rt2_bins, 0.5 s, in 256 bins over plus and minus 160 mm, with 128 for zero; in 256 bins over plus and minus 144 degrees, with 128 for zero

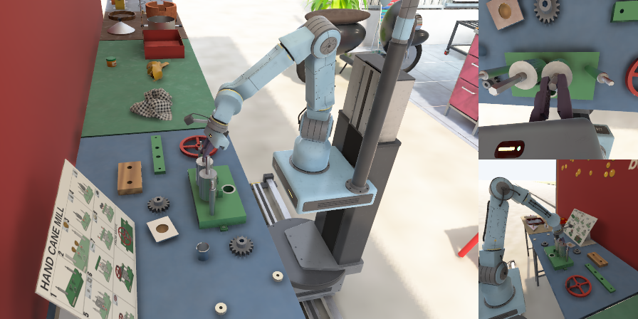R 519 144 971, 43 8 -90, 19 -98 0, 12. Base. Camera 685 1162 1650, -22 -79 -57, -97 24 5

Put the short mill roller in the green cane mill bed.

0 129 128 124 128 128 128 161 128 128 128
